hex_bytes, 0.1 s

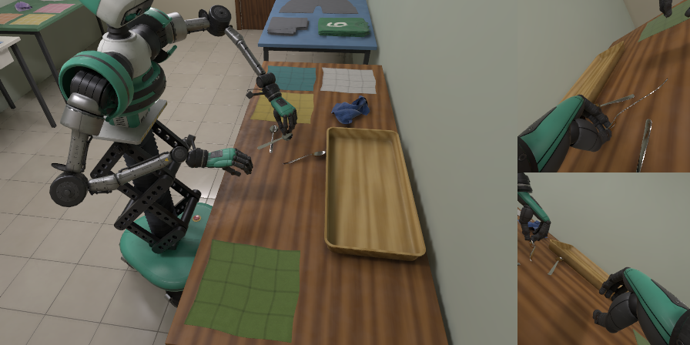R -81 784 907, 57 82 6, 81 -58 6, 30, tips 15 24 124, 21 69 125, 4 70 125, -12 70 122, -28 72 109. L 79 830 1197, 11 98 -16, -60 20 78, 0, tips 16 -39 124, 22 -53 125, 5 -52 124, -12 -51 121, -27 -51 109. Base. Camera 1680, -2 66 75, 100 3 0

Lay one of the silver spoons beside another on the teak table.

7F58117F87F6802812AE58008008008008008008008008008008008008008008008417E57F17EA7F0786FFF800800800800800800800800800800800800800800800800800800
